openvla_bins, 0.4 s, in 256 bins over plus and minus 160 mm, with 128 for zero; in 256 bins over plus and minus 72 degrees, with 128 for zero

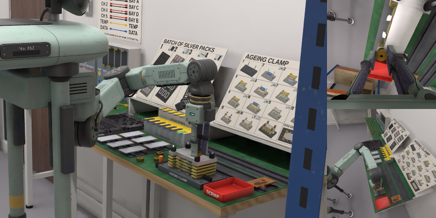R 105 125 1675, -4 97 24, 59 -17 79, 24. Base. Camera 1424, 4 -97 -23

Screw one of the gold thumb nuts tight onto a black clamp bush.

128 129 127 130 73 115 84 128 128 128
